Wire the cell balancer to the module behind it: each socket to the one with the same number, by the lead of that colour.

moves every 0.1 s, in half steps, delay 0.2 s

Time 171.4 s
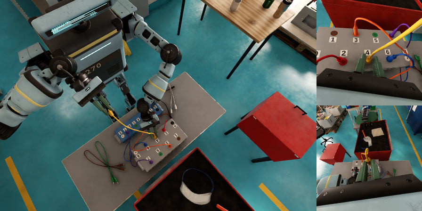C567 R457649305561559448435500424011e364643293 L498752304530568434409500458021e520674394

R522510533 L491464521
R531510544e544482510 L489452538502502501500
R533512548e547480513 L491450555504504501500
R533516551 L499470577509510505500
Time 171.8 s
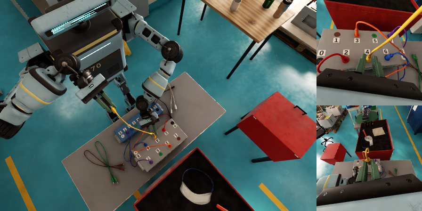C567 R460651310561559448435500424011e367643294 L497747307530569434409500458019e521670396

R533522551 L509492593513516506500
R538540552 L514504602516518506500e542466578
R536560551 L514506605516520506500e542480587
R528588539 L513506607516520506500e548506602
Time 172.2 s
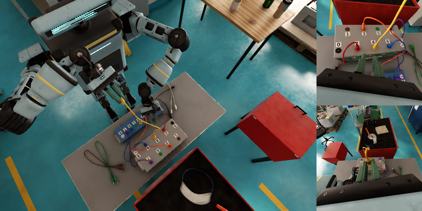C567 R467655321561559448435500424011e379639297 L498741325522574437406500466019e529662407

R519614524 L513508607517518504500e543520608
R514622514 L514502602516518503500e533518610
R510628510 L514502602516518503500e524514613
R508636509 L511508597516518503500e516516604
